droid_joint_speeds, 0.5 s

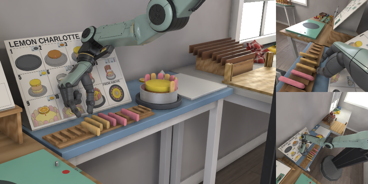R joints 58 37 39 38 -93 -79, 459 -362 47, -19 33 -93, 90 43 -3, 12, tips 19 34 149, 20 78 150, 8 53 90, -13 49 79. Torso joints 778. Base. Camera 589 749 486, -26 -91 -32, -96 27 2

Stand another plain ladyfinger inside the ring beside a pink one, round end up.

[0.01, 0.06, -0.21, 0.01, 0.04, -0.02, 0.89, 0.000, 0.000, 0.000, 0.000, 0.000, 0.000, 0.000, 0.000, 0.000, 0.000, 0.000, 0.000, 0.000, 0.000, 0.000, 0.000]
